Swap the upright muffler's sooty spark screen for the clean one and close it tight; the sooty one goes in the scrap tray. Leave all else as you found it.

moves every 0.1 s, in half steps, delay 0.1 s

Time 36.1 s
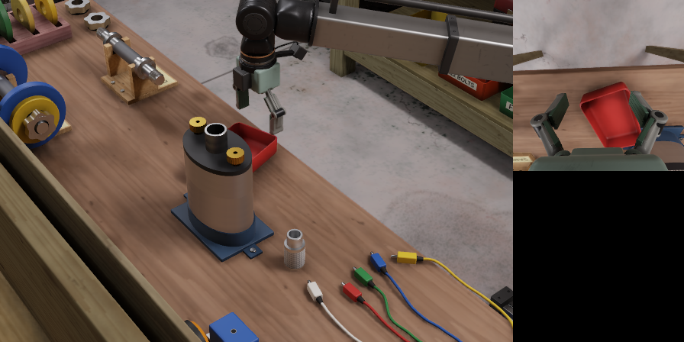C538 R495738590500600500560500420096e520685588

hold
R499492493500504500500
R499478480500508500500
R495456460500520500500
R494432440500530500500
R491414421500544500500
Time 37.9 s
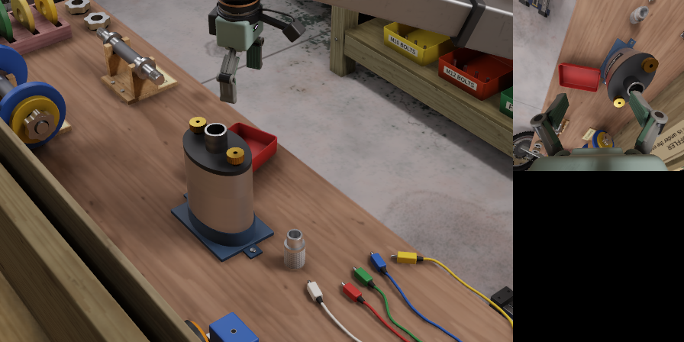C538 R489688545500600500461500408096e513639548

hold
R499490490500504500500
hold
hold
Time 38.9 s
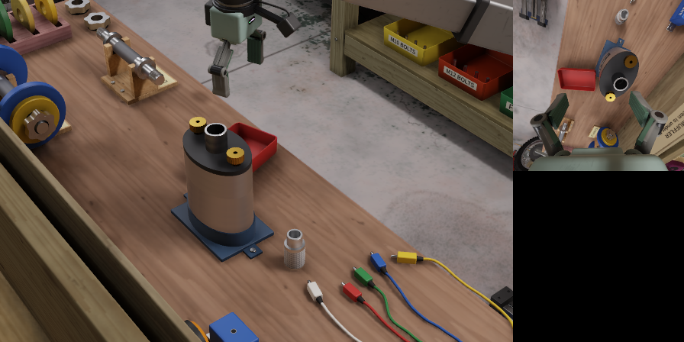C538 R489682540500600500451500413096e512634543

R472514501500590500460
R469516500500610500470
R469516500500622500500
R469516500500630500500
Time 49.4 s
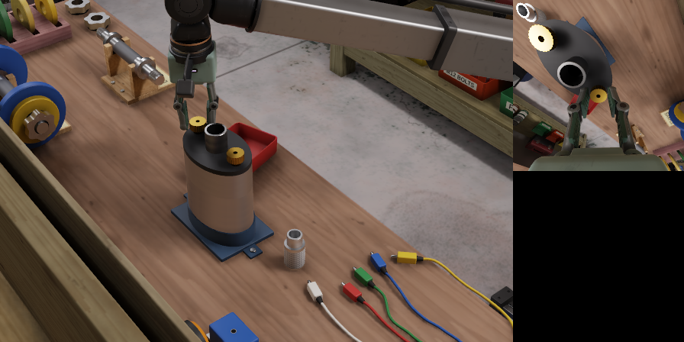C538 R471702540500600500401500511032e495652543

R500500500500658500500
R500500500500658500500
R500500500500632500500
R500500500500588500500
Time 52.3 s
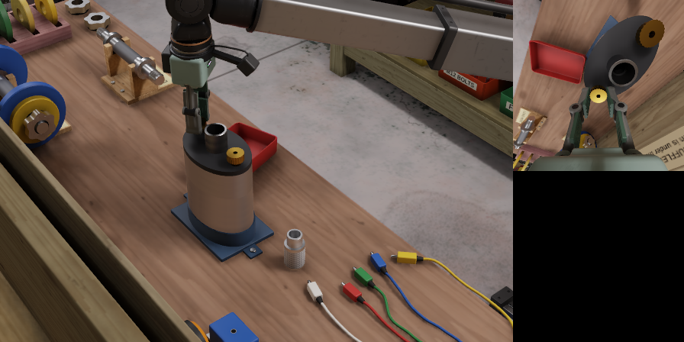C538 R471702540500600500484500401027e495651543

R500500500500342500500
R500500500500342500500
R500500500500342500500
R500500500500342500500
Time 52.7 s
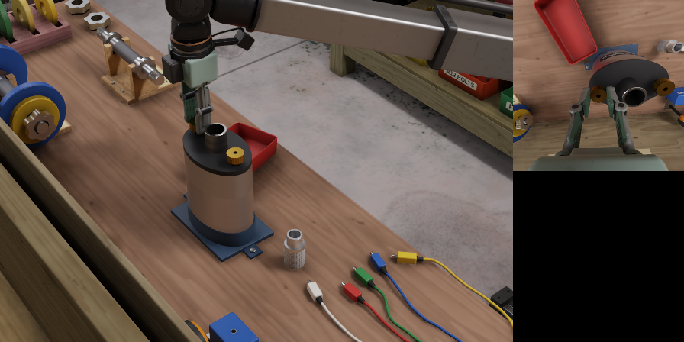C538 R471702540500600500563500422027e495651543

R500500500500342500500
R500500500500342500500
R500500500500342500500
R500500500500342500500
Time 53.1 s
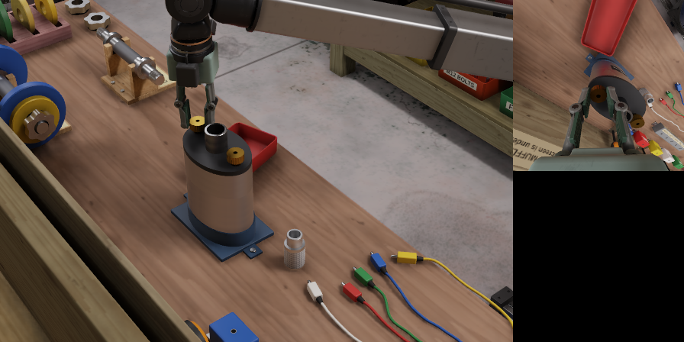C538 R471702540500600500600500494027e495651543

R500500500500342500500
R500500500500344500500
R500500500500344500500
R500498500500342500500
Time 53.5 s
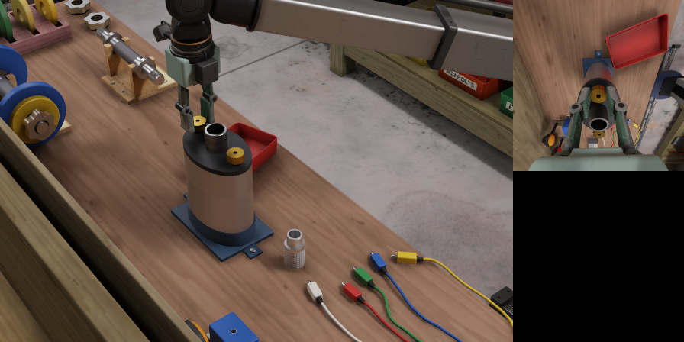C538 R471702540500600500571500570027e495651543

R500498500500368500500
R500500500500412500500
hold
R500500500500482500500
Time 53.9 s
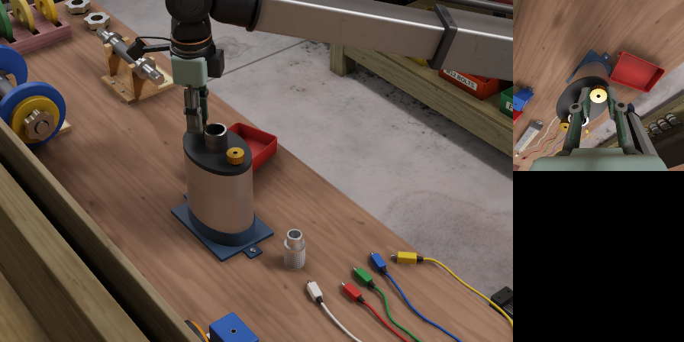C538 R471702540500600500514500599027e495651544

hold
hold
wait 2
R500500500500500500510
R500500500500500500504
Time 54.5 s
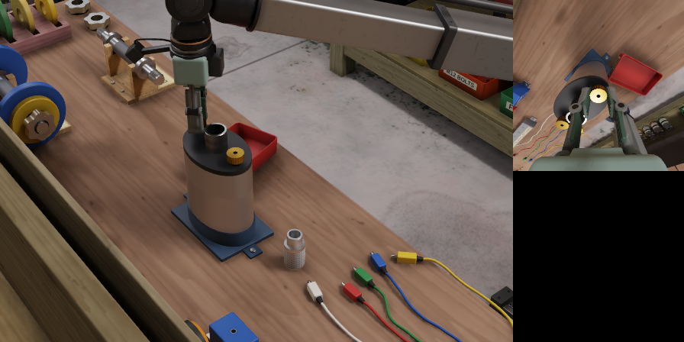C538 R471702540500600500509500600027e495651544

hold
hold
hold
hold
R500500500500524500500
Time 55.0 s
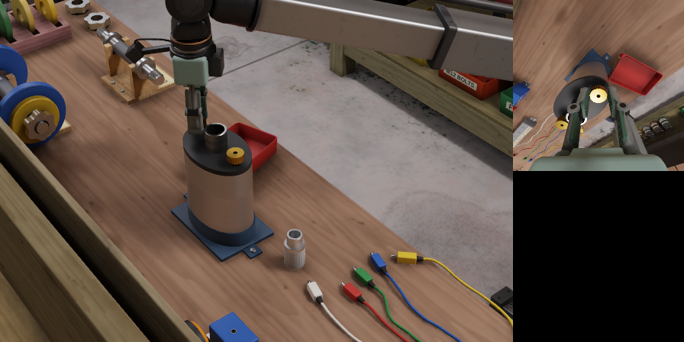C538 R471702540500600500509500600031e495651544

R500500500500570500500
R500500500500612500500
R500500500500640500500
R500500500500650500500
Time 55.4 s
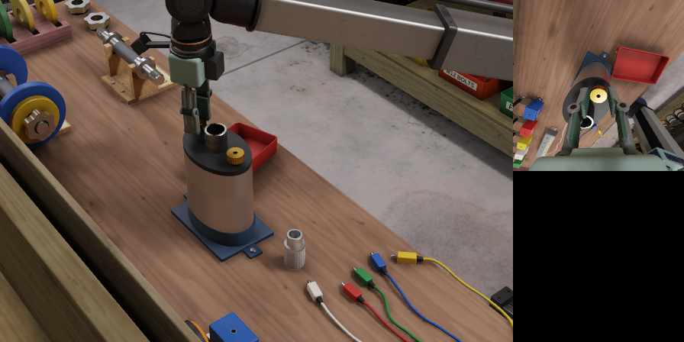C538 R471702540500600500544500590031e495651544

R500500500500656500500
R500500500500656500500
R500500500500658500500
R500500500500658500500
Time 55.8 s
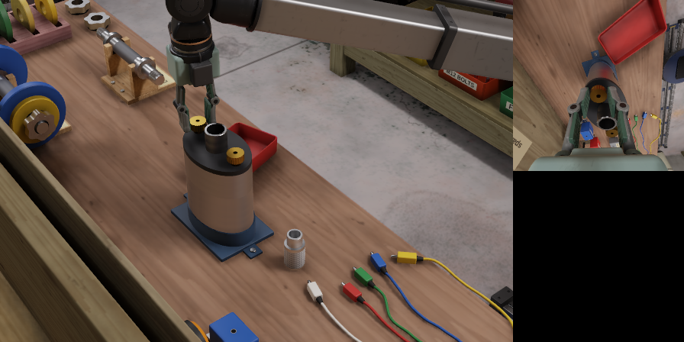C538 R471702540500600500596500530031e495651544

R500500500500658500500
R500500500500658500500
R500500500500656500500
R500500500500656500500
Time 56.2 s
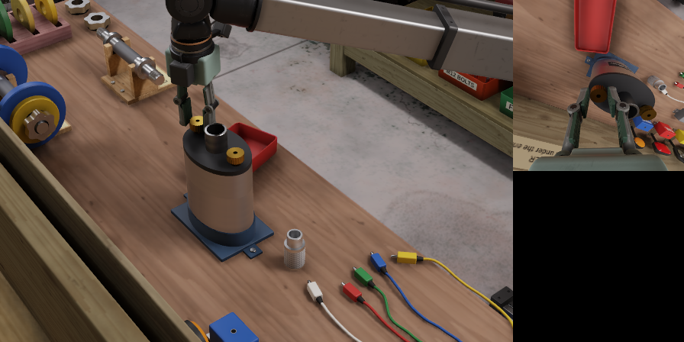C538 R471702540500600500586500449031e495651543

R500500500500656500500
R500500500500658500500
R500500500500658500500
R500500500500658500500
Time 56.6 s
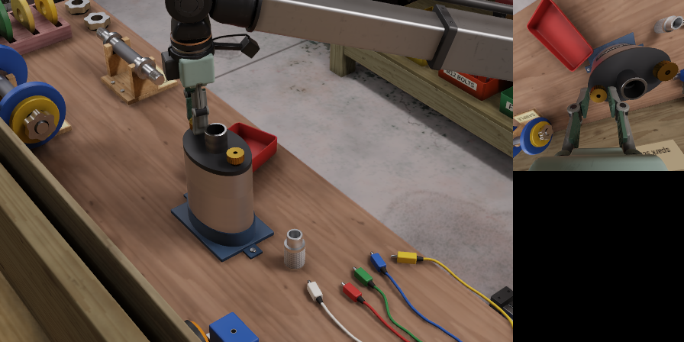C538 R471702540500600500520500402031e495651543

R500500500498658501500
R500500500498658501500
R500500500498658501500
R500498500500656500500
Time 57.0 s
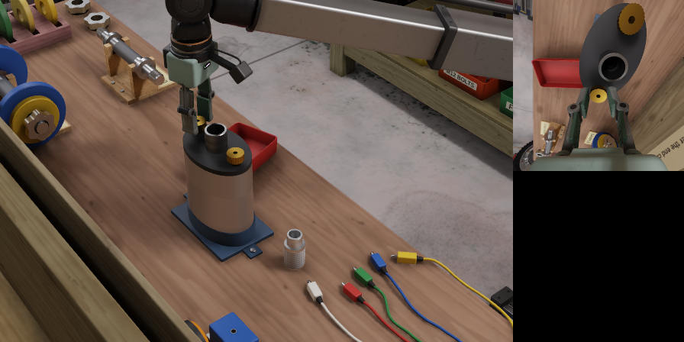C538 R471702540500600500449500414031e495651543

R500500500500656500500
R500500500500658500500
R500500500500658500500
R500500500500658500500
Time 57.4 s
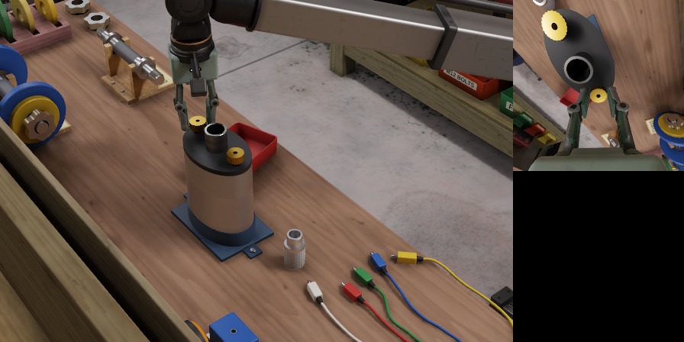C538 R471702540500600500401500490031e495651543

R500500500500658500500
R500500500500658500500
R500500500500656500500
R500500500500632500500
